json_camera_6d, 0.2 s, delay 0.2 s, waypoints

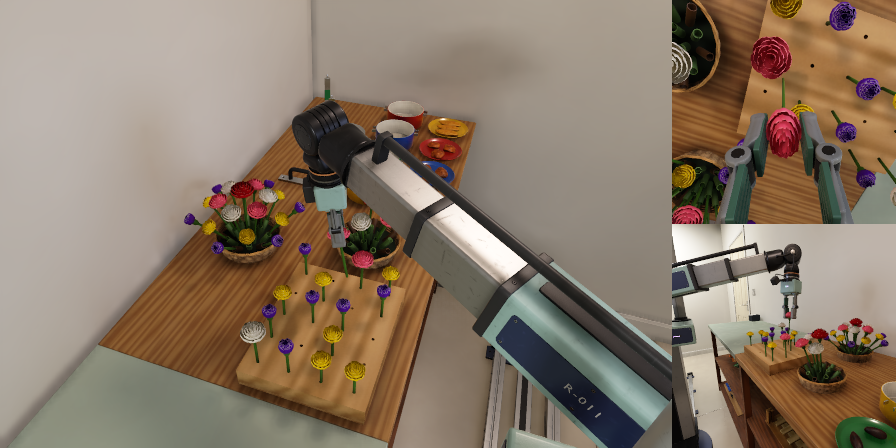R 4 18 932, 12 75 65, 0 65 -76, 25. Camera 773, 1 -77 -64
{"arm": {"position": [0.004, 0.018, 0.932], "rotation": [0.992, -0.094, -0.081, 0.001, 0.654, -0.756], "gripper": 0.025}}

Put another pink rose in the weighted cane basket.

{"arm": {"position": [-0.010, -0.059, 1.019], "rotation": [0.956, -0.059, -0.286, -0.167, 0.695, -0.699], "gripper": 0.023}}
